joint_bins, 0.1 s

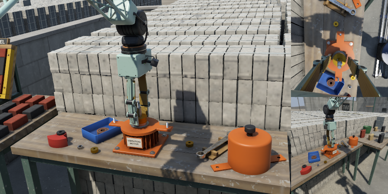R joints 4 57 66 0 56 -88, 1014 -61 927, 0 0 -100, -100 10 0, 74. Torso joints 149. Camera -12 -505 1402, 87 35 -34, 35 -93 -7

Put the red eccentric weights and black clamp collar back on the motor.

128 126 125 128 134 128 107 128
